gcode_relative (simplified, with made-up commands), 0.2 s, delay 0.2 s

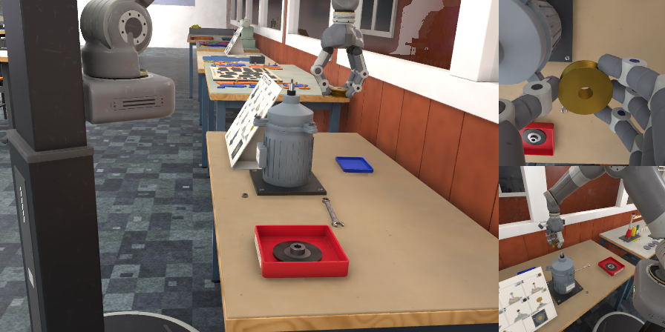R 658 -80 294, 1 0 -100, 88 -48 1, 47, tips 0 -33 176, 30 25 177, 0 37 179, -30 25 177. Base. Camera -317 -1035 488, 55 77 -31, 82 -57 4

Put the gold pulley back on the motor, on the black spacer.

G91 G1 X-30.1 Y27.1 Z19.9 A0.0 B0.0 C0.0 S32.9
